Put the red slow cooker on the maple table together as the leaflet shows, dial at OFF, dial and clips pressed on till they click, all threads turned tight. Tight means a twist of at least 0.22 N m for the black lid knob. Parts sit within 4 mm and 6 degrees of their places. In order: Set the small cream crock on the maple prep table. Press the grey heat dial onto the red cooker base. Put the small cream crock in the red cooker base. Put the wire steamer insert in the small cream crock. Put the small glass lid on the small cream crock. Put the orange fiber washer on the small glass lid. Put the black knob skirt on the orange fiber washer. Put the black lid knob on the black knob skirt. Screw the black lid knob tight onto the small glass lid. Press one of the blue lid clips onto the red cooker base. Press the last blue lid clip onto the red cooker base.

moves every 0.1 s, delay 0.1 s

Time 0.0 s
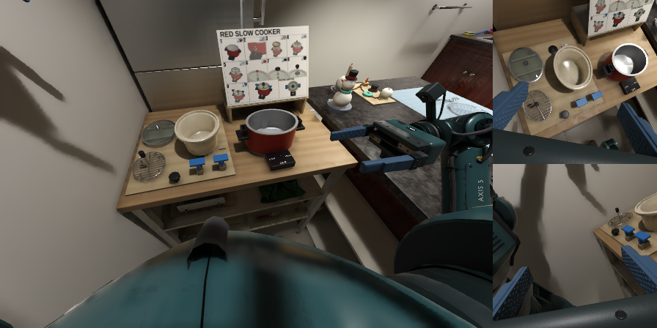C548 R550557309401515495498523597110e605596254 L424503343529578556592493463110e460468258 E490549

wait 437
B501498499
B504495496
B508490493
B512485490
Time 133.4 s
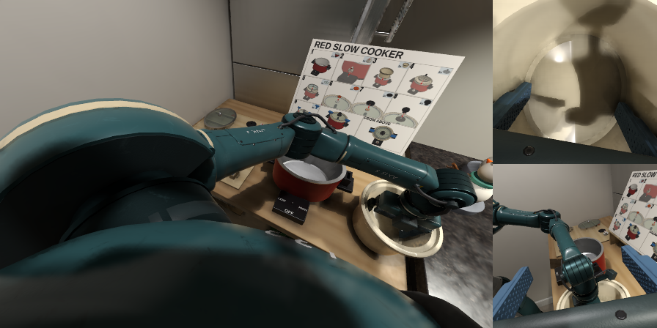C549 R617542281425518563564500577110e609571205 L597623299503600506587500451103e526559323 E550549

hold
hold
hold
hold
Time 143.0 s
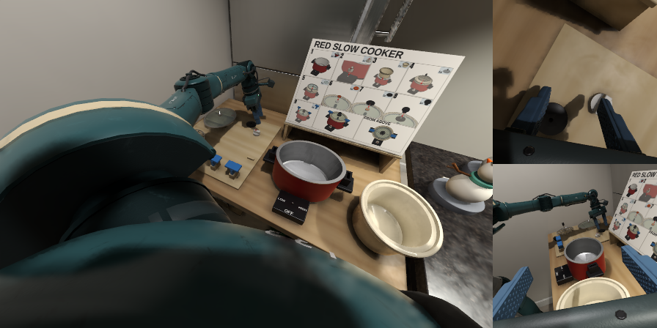C548 R620540280425517563564500576110e611569204 L516610418532595493480500402058e467550354 E550549

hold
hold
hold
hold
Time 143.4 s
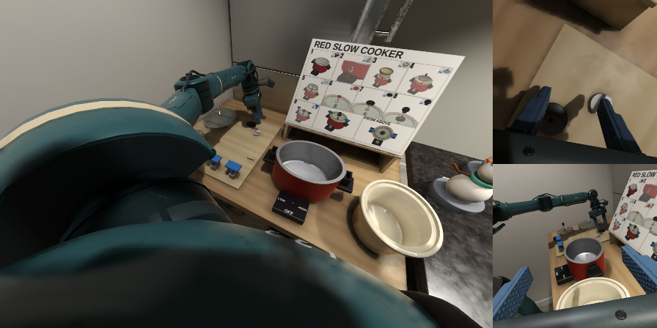C548 R620540280425517563564500576110e611569204 L516610418532595493480500402058e467550354 E550549

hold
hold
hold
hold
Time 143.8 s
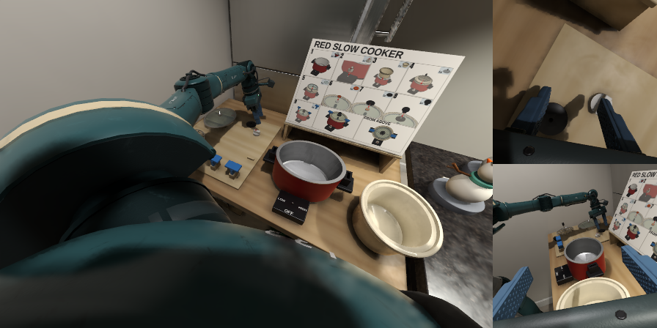C548 R620540280425517563564500576110e611569204 L516610418532595493480500402058e467550354 E550549

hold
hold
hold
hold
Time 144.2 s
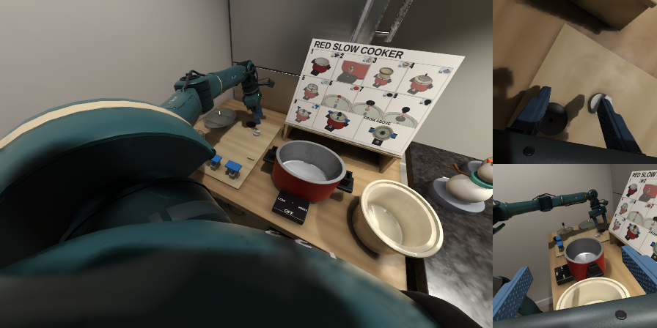C548 R620540280425517563564500576110e611569204 L516610418532595493480500402058e467550354 E550549

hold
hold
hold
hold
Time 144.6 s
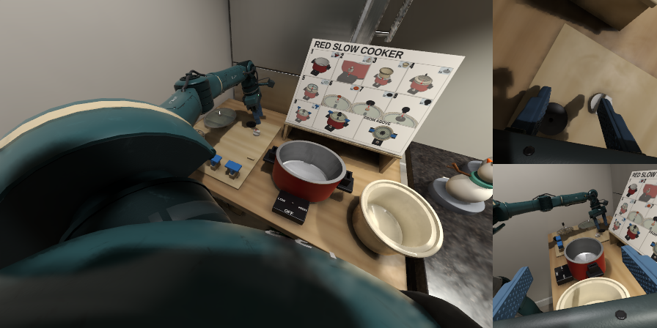C548 R620540280425517563564500576110e611569204 L516610418532595493480500402058e467550354 E550549

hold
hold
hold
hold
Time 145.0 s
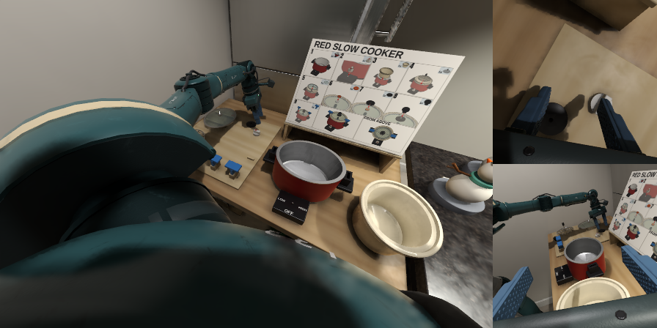C548 R620540280425517563564500576110e611569204 L516610418532595493480500402058e467550354 E550549

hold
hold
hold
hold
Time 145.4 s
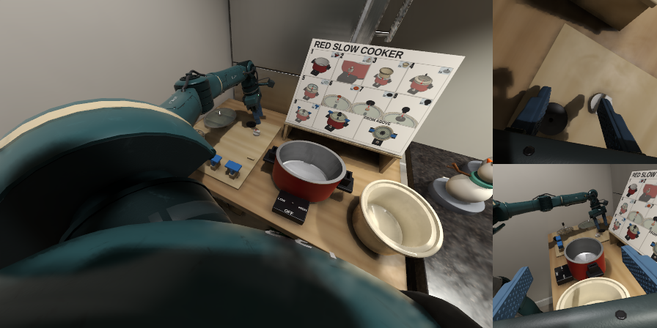C548 R620540280425517563564500576110e611569204 L516610418532595493480500402058e467550354 E550549

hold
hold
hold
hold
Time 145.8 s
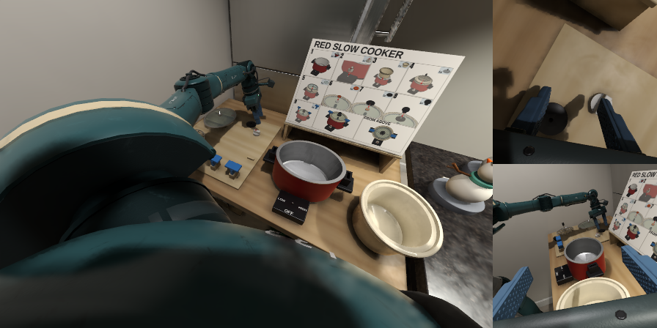C548 R620540280425517563564500576110e611569204 L516610418532595493480500402058e467550354 E550549

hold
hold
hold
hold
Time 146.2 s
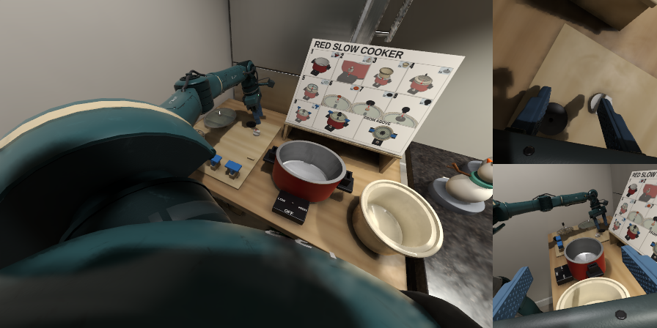C548 R620540280425517563564500576110e611569204 L516610418532595493480500402058e467550354 E550549

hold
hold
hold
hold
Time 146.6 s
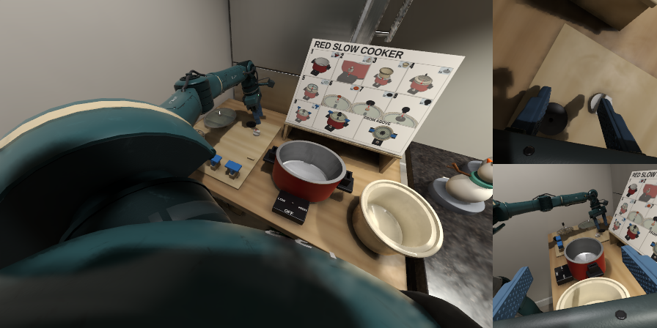C548 R620540280425517563564500576110e611569204 L516610418532595493480500402058e467550354 E550549

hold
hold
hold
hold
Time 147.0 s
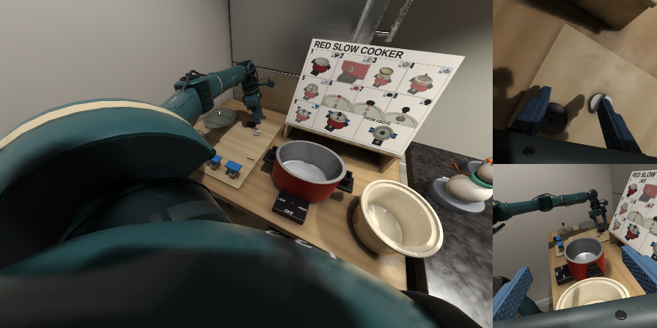C548 R620540280425517563564500576110e611569204 L516610418532595493480500402058e467550354 E550549

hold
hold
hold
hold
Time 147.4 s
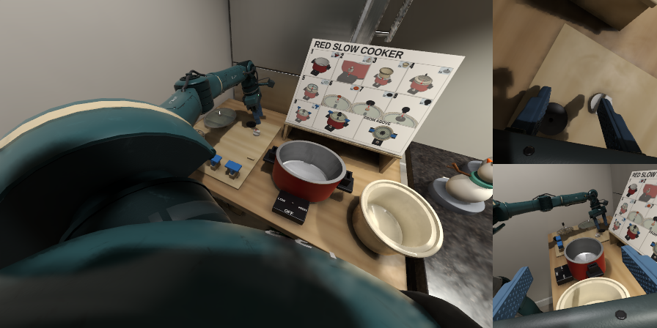C548 R620540280425517563564500576110e611569204 L516610418532595493480500402058e467550354 E550549

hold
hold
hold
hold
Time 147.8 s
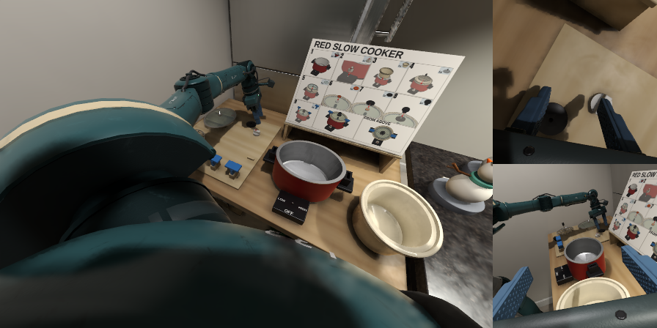C548 R620540280425517563564500576110e611569204 L516610418532595493480500402058e467550354 E550549

L499500493501502503500
L498501486502504506500
L497501480502506508500
L496501478502506510500
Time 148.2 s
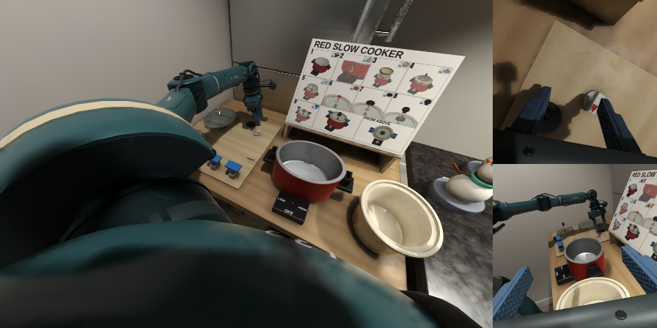C548 R620540280425517563564500577110e611569204 L515610413524597494475500403058e461550354 E550549

L497501480502505509500
L498501485502504507500
L499500492
hold
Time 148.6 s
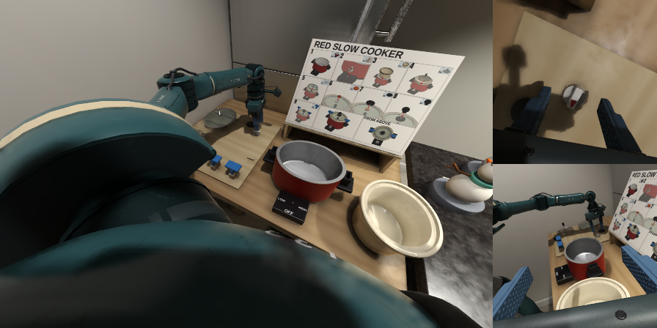C548 R620540280425517563564500576110e611569204 L514610407513599496469500405058e456548353 E550549

hold
hold
hold
hold
hold
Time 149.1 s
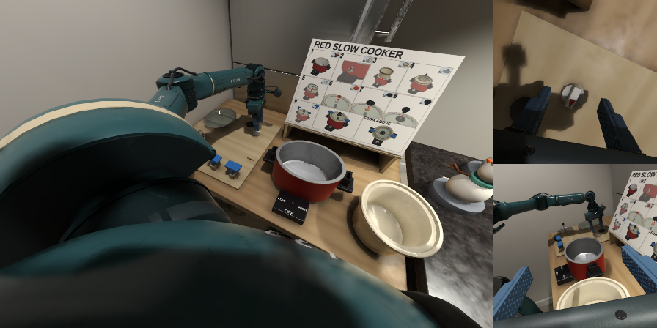C548 R620540280425517563564500576110e611569204 L514610406513599496469500405058e456548353 E550549

hold
hold
hold
hold
